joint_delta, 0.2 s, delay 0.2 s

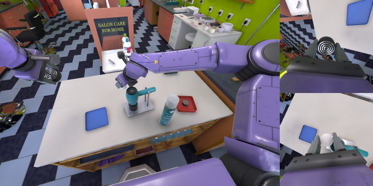R joints 124 32 68 111 74 59 31, 526 -5 266, 48 34 -81, 58 -82 0, 41. L joints 170 43 26 112 -48 -67 138, 536 275 361, 53 3 -85, -83 22 -51, 56. Torso joints 834. Base. Head -12 50. Camera 125 -16 650, 63 -13 -77, -21 -98 0

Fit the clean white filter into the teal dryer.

R496585466548483481474492 L501501499500499500499490 B500500500 E500500
